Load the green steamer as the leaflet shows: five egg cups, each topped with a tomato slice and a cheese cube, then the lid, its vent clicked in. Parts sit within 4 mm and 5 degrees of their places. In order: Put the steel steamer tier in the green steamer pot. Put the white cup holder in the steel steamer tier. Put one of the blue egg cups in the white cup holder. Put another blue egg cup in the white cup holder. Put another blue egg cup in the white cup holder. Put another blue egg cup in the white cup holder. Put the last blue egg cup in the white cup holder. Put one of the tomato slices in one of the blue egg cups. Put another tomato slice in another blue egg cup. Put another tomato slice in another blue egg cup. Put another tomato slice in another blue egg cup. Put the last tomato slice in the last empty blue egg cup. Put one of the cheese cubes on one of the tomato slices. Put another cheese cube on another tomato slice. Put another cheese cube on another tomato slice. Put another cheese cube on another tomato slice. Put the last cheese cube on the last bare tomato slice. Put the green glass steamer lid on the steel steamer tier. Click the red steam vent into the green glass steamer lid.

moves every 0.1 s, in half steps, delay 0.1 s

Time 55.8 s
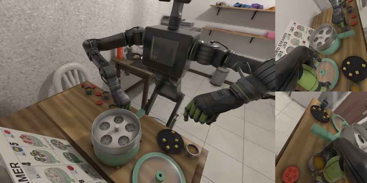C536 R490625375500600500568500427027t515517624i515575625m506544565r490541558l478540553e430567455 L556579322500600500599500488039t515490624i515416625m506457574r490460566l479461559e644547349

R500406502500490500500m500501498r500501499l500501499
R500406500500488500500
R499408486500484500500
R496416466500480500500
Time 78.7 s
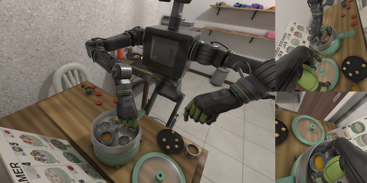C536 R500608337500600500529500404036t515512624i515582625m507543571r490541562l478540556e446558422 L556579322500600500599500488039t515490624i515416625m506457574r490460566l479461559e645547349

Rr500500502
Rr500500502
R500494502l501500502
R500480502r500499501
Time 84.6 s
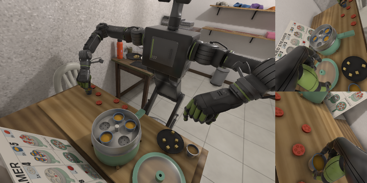C536 R426628423500600500506500400027t515517624i515575625m507543567r490540559l479540553e437553516 L556579322500600500599500488039t515490624i515416625m506457574r490460566l479461559e644547349

R502498500
R502498498m500501498r499501499l500501499
hold
hold
Rt500512498m500501499r500501499l500501499
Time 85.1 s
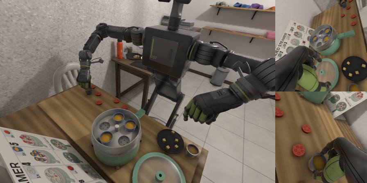C536 R426628423500600500506500400027t515517624i515575625m507544563r490542557l478541552e437553516 L556579322500600500599500488039t515490624i515416625m506457574r490460566l479461559e644547349

hold
R500488502
R500472502
R502446500
R506418496
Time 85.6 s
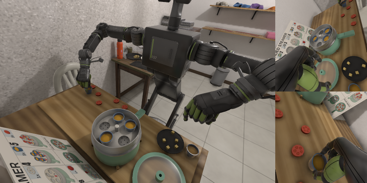C536 R425626423500600500506500400028t515517624i515575625m507545563r490542556l478542551e437552517 L555579322500600500599500488039t515490624i515416625m506457574r490460566l479461559e644547349

R515412477500502500500
R531426447500504500500
R544448424500504500500
R550462412500504500500e462502424
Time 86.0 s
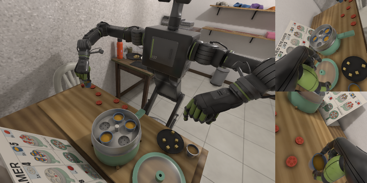C536 R429609417500600500505500400028t515517624i515575625m507545563r490542556l478542551e437551516 L556579322500600500599500488039t515490624i515416625m506457574r490460566l479461559e644547349

R550468410500506500500
R552468408500506500500
R552470410500506498500
R552470410500506500500
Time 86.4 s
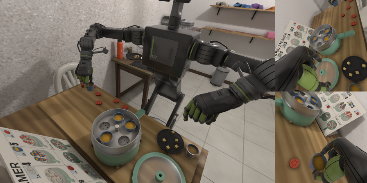C536 R440601397500600500501500400028t515517624i515575625m507545563r490542556l478542551e429552497 L555579322500600500599500488039t515490624i515416625m506457574r490460566l479461559e644547349

R552470410500506500500e487492395
R552470410498506500500e497488390
R550472410498508500500e505486390
R552478408498508500500
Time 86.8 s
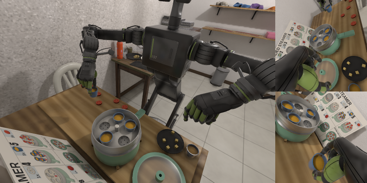C536 R451595376500600501496501400028t515517624i515575625m507545563r490542556l478542551e426551473 L556579322500600500599500488039t515490624i515416625m506457574r490460566l479461559e645547349

R552488408500508502500
R552498408500508502500
R552504410498510500500
R550506412498510500500
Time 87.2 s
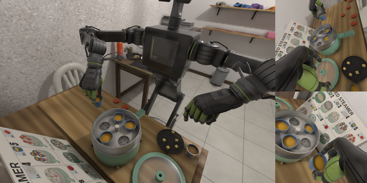C536 R462593355500600501490501401028t515517624i515575625m507545563r490542556l478542551e430549448 L556579322500600500599500488039t515490624i515416625m506457574r490460566l479461559e645547349

R542506428498508500500e542496422
R528504449498506500500e533494448
R515500475e519500471
R504500494e509502486
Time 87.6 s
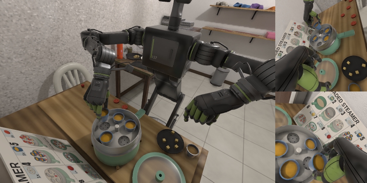C536 R472594338500600501483501401027t515517624i515575625m507545563r490542556l478542551e439549431 L556579321500600500599500488039t515490624i515416625m506457574r490460566l479461559e645547349

Re502504498
hold
hold
R500514502
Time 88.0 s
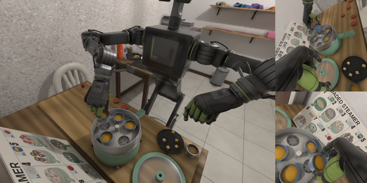C536 R472595337500600500483500401027t515517624i515575625m507545563r490542556l478542551e439550430 L556579322500600500599500488039t515490624i515416625m506457574r490460566l479461559e645547349

R498530502
R498544502
R498548504500502502500
R500540504
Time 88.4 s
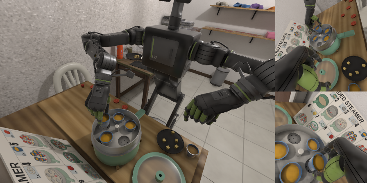C536 R472601337500600500483500401028t515517624i515575625m507545563r490542556l478542551e440553430 L556579322500600500599500488039t515490624i515416625m506457574r490460566l479461559e645547349

R500526502t501509499i501491499
Rt500503500i500497500
R500500504t500499500i500501500
Rt500497500i500503500
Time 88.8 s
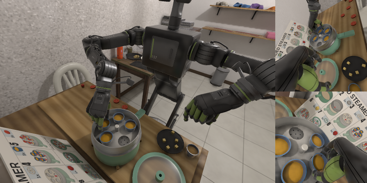C536 R472608337499600500482500402028t515517624i515575625m507545563r490542556l478542551e440557430 L556579322500600500599500488039t515490624i515416625m506457574r490460566l479461559e645547349

Rt500495500i500505500
R500498502t500495500i500506500m500499505r500500503l500498504
Rt500497500i500504500m500498507r500499504l500499503
Rt500499500m500499508r500498507l501498506
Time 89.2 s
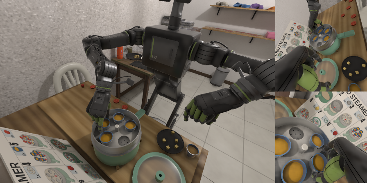C536 R472608337499600500482500402035t515512624i515580626m507545564r490542557l478541552e440557430 L556579322500600500599500488039t515490624i515416625m506457574r490460566l479461559e645547349

Rm500500506l500500503
Rm500500504r500499505l500500503
Rm500500503r500500502l500500502
Rr500500502
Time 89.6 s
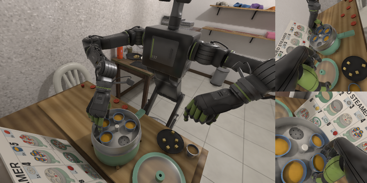C536 R472608337499600500482500402037t515511624i515582626m507544572r490540564l478540557e440557430 L556579322500600500599500488039t515490624i515416625m506457574r490460566l479461559e645547349

hold
Rl501500501
hold
R498498504l500499501
R498498506l500499501
hold
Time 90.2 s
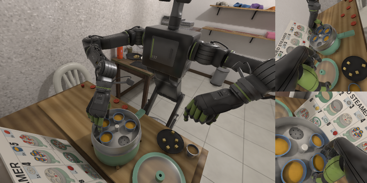C536 R472608337499600500482500402036t515511624i515582626m507544574r490540566l479539559e440557430 L556579322500600500599500488039t515490624i515416625m506457574r490460566l479461559e645547349

hold
hold
R500482502 L506512504500498500500
R500464506500498500500 L514532505500494500500
R495444520500494500500e487470515 L526560505500488500500
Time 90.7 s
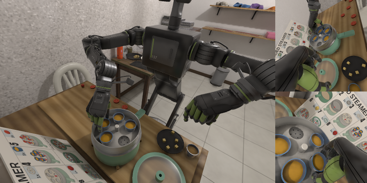C536 R472606337499600500482500402036t515511624i515582626m507544574r490540566l479539560e440556430 L556580322500600500599500489039t515490624i515416625m506457574r490460566l479461559e645547350

R488432539500490500500e476460533 L536582508500482500500
R481440565500484500500 L540592510498480500500
R476460587500476498500 L540594510498480500500
R471468595500474498500 L534594508500480500500
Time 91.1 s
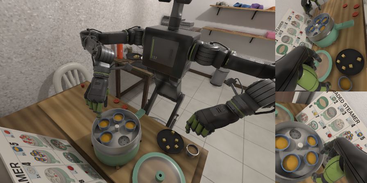C536 R470594345499600500490500400036t515511624i515582626m507544574r490540566l479539560e435549438 L564597322500600500600500501039t515490624i515416625m506457574r490460566l479461559e653549358

R471470597500474500500 L528592505500480500500
R473472595500472500500 L518572505500486500500
R473472595502472498500 L508546502498492500500
R473472595502474498500 L500520502498496500500
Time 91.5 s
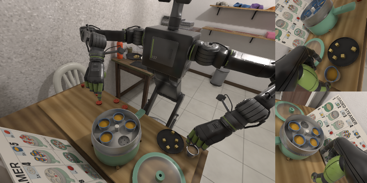C536 R464587366499600499510499401036t515511624i515582626m507544574r490540566l479539560e427548459 L570617324500600500599500514039t515490624i515416625m506457574r490460566l479461559e656549362

R473470597502474500500e493490596 L498502502500498500500
R473470595502474500500
R474474585500476498500
R481482563500480498500
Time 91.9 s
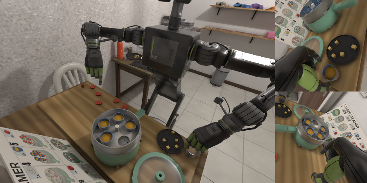C536 R458581387499600499530500405036t515511624i515582626m507544574r490540566l479539560e426547480 L570619323500600500599500516039t515490624i515416625m506457574r490460566l479461559e656549362

R488488541502488500500 L500498502
R495492522502494500500
hold
hold
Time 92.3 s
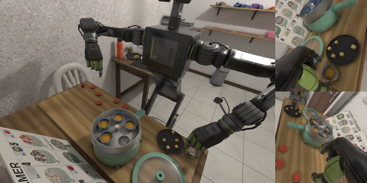C536 R455578396500600499539499408036t515511624i515582626m507544574r490540566l479539560e427547490 L570619324500600500599500516039t515490624i515416625m506457574r490460566l479461559e656549362

hold
L502508504
L502520504
L500528502
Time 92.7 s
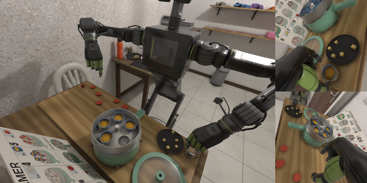C536 R455578396500600500539500408036t515511624i515582626m507544574r490540566l479539560e427547490 L570620324500600500599500516039t515490624i515416625m506457574r490460566l479461559e656549362

L500530502
L500526502
L500520502
L500510502
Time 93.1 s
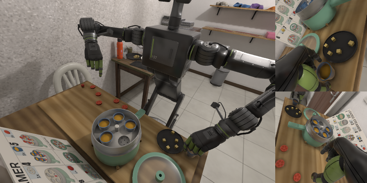C536 R455578396500600500539500408036t515511624i515582626m507544574r490540566l479539560e427547490 L570627324500600500599500516039t515490624i515416625m506457574r490460566l479461559e655550360

L502502502
hold
Lt500494500i499505500
hold
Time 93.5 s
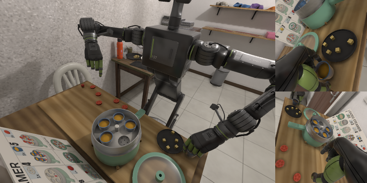C536 R455578396500600500539500408036t515511624i515582626m507544574r490540566l479539560e427547490 L570629324500600500599500516039t515490624i515416625m506457574r490460566l479461559e654550359

Li500505500
Lt500496500i500505500
Lt500497500i500505500
Lt500497500i500501500
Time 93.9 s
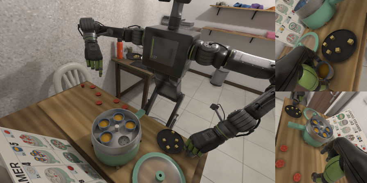C536 R455578396500600500539500408036t515511624i515582626m507544574r490540566l479539560e427547490 L570629324500600500599500516029t515484624i515423626m506457574r490460566l479461559e654550359

Lt500499500i500502500
Lt501495499i501506499m500500499r500500499l500500499
Lt501491499i502511499m500500497r500500497l500500497
Lt501489498i502512498l501500497
Lt500488498i501512498m500500497r500500497
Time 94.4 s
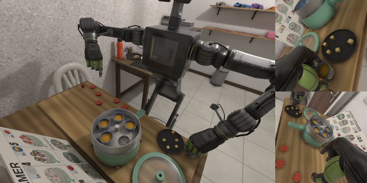C536 R455578396500600500539500408036t515511624i515582626m507544574r490540566l479539560e427547490 L570629324500600500599500516027t515483624i515424625m506457573r490459565l478461558e654550359

Lt501488498m500500497r500500497l501499498
Lm500500497l500500498
Li501512498m500500497r500500497l500500498
Lm500500497r500500497l500500498
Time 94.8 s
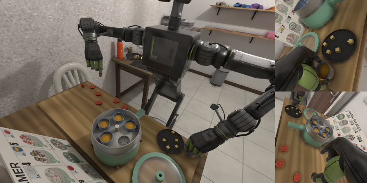C536 R455578396500600500539500408036t515511624i515582626m507544574r490540566l479539560e427547490 L570629324500600500599500516027t515482624i515425625m507457569r490460561l479460555e654550359

L500494502
L500482502m500500497r500499497l500499498
L500466502
L500440504
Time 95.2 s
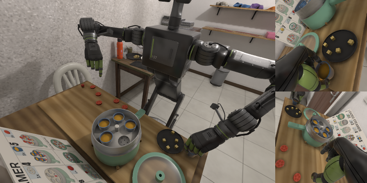C536 R455578396500600500539500408036t515511624i515582626m507544574r490540566l479539560e427547490 L570627324500600500599500516027t515482624i515425625m507457566r490459558l479460553e655550360

L494416504m500499498r499499499l500499499
L470414503500496500500
L444424499500494500500
L424440498502494500500
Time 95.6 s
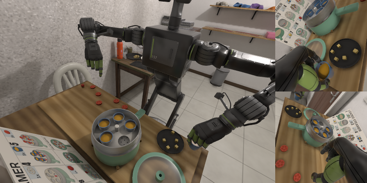C536 R455578396500600500539500408036t515511624i515582626m507544574r490540566l479539560e427547489 L567612324500600500598500517027t515482624i515425625m507456563r490458556l478459551e656549361

L410452498502492500500
Re502500500 L406460495500490500500e435500435
L406460497500490500500e429494436
L408460500498490500500e425492440
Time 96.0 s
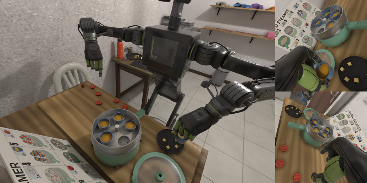C536 R455578396500600500539500408036t515511624i515582626m507544574r490540566l479539560e427547489 L548601323500600500597500523027t515482624i515425625m507456563r490458556l478458551e644550349

L408466500498490500500
L404472497500490500500
L402484497500490500500
L400494497500488502500
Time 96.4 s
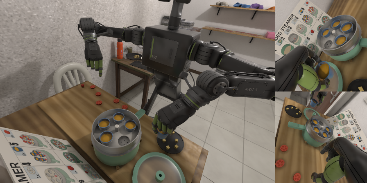C536 R455578396500600500539500408036t515511624i515582626m507544574r490540566l479539560e427548489 L527594322501600500595499531027t515482624i515425625m507456563r490458556l478458551e626549337

L402502497500488502500
L406506497498488502500e405496479
L412506498498488500500
L434502499498490500500
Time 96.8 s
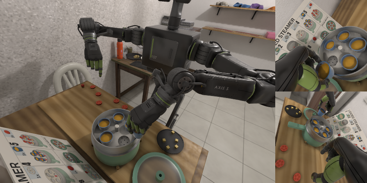C536 R455578396500600500539500408036t515511624i515582626m507544574r490540566l479539560e427548490 L505594321501600500592499539027t515482624i515425625m507456563r490458556l478458551e604548331

L462502500500494502500
L486500499
R504498500
hold
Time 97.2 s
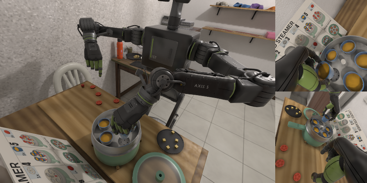C536 R455578397500600500539500408036t515511624i515582626m507544574r490540566l479539560e427548490 L494595321500600500590499544027t515482624i515425625m507456563r490458556l478458551e593548330

hold
hold
L500498502
L500504502
